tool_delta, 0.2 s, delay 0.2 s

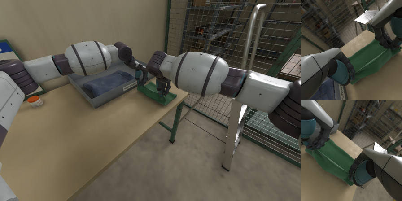R 69 438 559, -5 100 -7, 57 9 81, 0, tips 22 52 151, 28 71 153, 6 70 153. L -68 440 682, -7 100 -7, -73 -10 -68, 0, tips 22 -50 152, 29 -69 154, 6 -70 153. Base. Head 29 41. Camera 1320, 0 66 75, 100 0 0

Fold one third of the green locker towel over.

R495530507506501501500t504526488i500482493m500493496 L498470508495499500501t503471487i499520491m500510496 B500500500 E500500
